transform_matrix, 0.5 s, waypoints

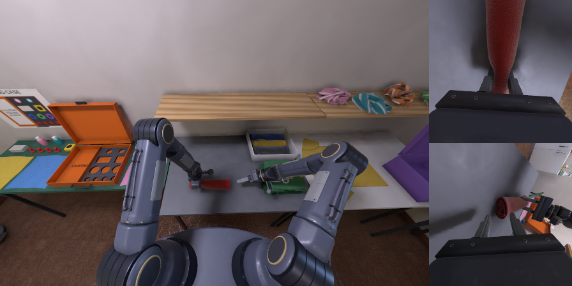R 447 -155 63, 3 82 -57, -35 55 76, 42. L 449 90 24, 7 -10 -99, -100 1 -7, 31. Base. Head 0 48. Camera 53 -1 843, 67 0 -74, 0 -100 0
right matrix: -0.936 -0.351 0.027 0.447 -0.181 0.545 0.819 -0.155 -0.302 0.761 -0.574 0.063; gripper: 0.042
left matrix: -0.014 -0.998 0.068 0.449 -0.995 0.007 -0.104 0.090 0.103 -0.069 -0.992 0.024; gripper: 0.031
base: 0.000 0.000 0.000
head: 0.002 0.837

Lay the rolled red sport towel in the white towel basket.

right matrix: -0.537 -0.843 -0.018 0.449 -0.512 0.310 0.801 -0.145 -0.670 0.439 -0.598 0.069; gripper: 0.046
left matrix: -0.015 -0.997 0.069 0.449 -0.994 0.008 -0.105 0.090 0.104 -0.071 -0.992 0.023; gripper: 0.030
head: 0.005 0.836
